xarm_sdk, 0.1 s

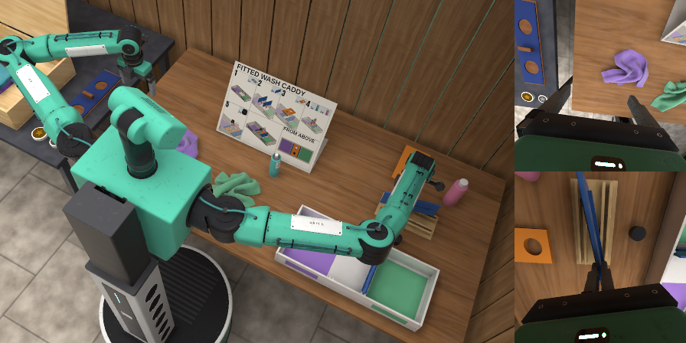R 570 -673 122, 0 -1 -100, -98 -22 0, 5. L 425 311 275, -1 0 -100, -1 -100 0, 110. Base. Camera -463 -546 1562, 51 21 -84, 47 -88 6
right.set_servo_cartesian([570.1, -673.0, 121.9, -179.9, -0.5, -77.2])
right.set_gripper_position(41)
left.set_servo_cartesian([424.6, 310.5, 274.9, -179.9, 0.5, -0.5])
left.set_gripper_position(850)
base.move(0.0, 0.0, 0.0)

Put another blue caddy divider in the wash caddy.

right.set_servo_cartesian([519.1, -657.9, 135.7, -180.3, -0.2, -64.7])
right.set_gripper_position(0)
left.set_servo_cartesian([424.3, 310.4, 275.1, -180.0, 0.5, -0.5])
base.move(0.1, -0.1, 0.0)
